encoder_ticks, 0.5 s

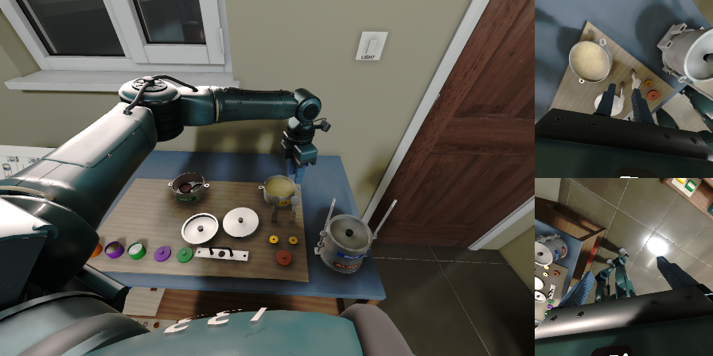R joints 140 92 -110 127 -72 114 -112, 281 -381 380, 0 1 -100, -48 -88 -1, 110. L joints 91 24 -101 70 94 -80 -1, 562 137 198, 0 0 -100, -73 -68 1, 29. Torso joints 481. Base. Head 23 43. Camera 106 32 614, 67 29 -68, 39 -92 0
3638,3095,800,3496,1234,3349,778,110,3078,2318,904,2843,3121,1132,2032,29,481,0,0,2048,2309,2537

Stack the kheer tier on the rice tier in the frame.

3638,3095,800,3496,1234,3349,778,110,2992,2329,893,2753,3085,1202,1716,29,481,0,0,2048,2307,2536
